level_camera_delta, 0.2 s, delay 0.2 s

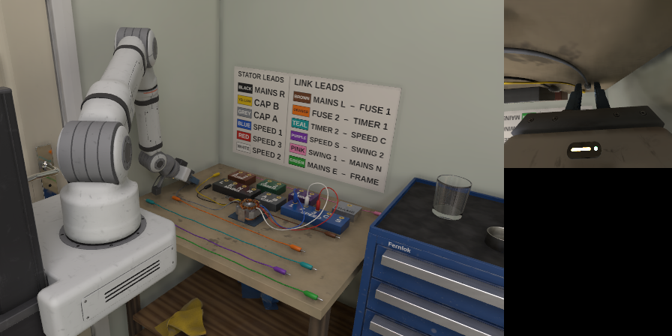R -195 587 1361, 47 59 66, -82 0 58, 23. Base. Camera 602, 1 36 93, 100 -3 0

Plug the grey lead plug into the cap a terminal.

R500501500500501500477 B500500500
